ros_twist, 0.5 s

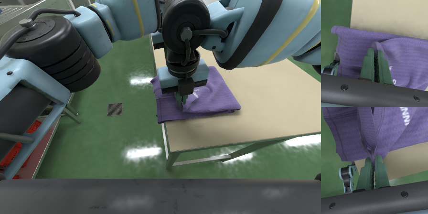R 440 -65 893, 2 -14 -99, 15 -98 14, 5. L 652 -38 894, 1 -14 -99, 12 -98 14, 4. Base. Head 0 55. Camera 225 0 1165, 57 0 -82, 0 -100 0

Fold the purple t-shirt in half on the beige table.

right_twist: {linear: {x: 0.002, y: -0.015, z: 0.000}, angular: {x: 0.00, y: 0.00, z: 0.00}}
right_gripper: {position: 0.000}
left_twist: {linear: {x: 0.000, y: -0.014, z: 0.001}, angular: {x: 0.00, y: 0.00, z: 0.00}}
left_gripper: {position: 0.006}
cmd_vel: {linear: {x: -0.001, y: 0.017}, angular: {z: 0.000}}
head: {pan: 0.00, tilt: 0.00}
